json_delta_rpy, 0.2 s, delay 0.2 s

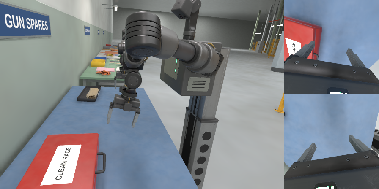R 360 -329 972, 0 -1 -100, -100 4 0, 108. L 426 227 972, 21 1 -98, -98 0 -21, 105. Base. Camera 501 938 1351, -21 -92 -32, -98 20 7

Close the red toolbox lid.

{"left": {"position": {"x": -7.3, "y": -17.1, "z": 5.2}, "rotation": {"roll": -0.1, "pitch": 0.9, "yaw": 0.0}, "grip": 1.00}}
